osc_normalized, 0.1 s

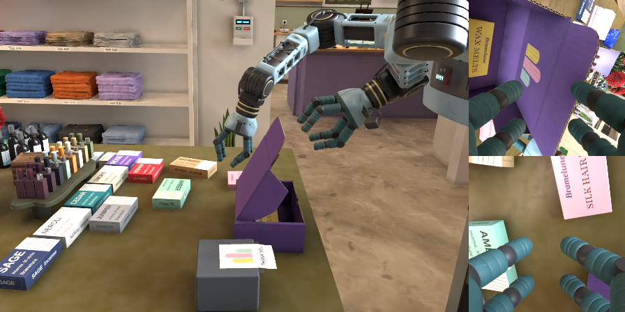R 559 -275 108, 31 -7 -95, -89 32 -32, 22, tips 18 -19 131, 19 19 131, -19 19 131, -19 -19 131. L 405 -44 250, 82 -14 -56, 58 19 79, 38, tips 18 27 131, 19 -27 131, -19 -27 131, -19 27 131. Base. Camera 679 800 512, -12 -93 -35, -99 12 2

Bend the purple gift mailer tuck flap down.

[0.063, 0.042, -0.021, 0.013, 0.048, 0.054, 0.61, 0.000, 0.000, 0.000, 0.000, 0.000, 0.000, 0.000, 0.000, 0.000, 0.000, 0.000, 0.000, 0.024, -0.019, 0.017, 0.061, -0.006, -0.054, 0.32, 0.000, 0.000, 0.000, 0.000, 0.000, 0.000, 0.000, 0.000, 0.000, 0.000, 0.000, 0.000, 0.000, 0.000, 0.000]
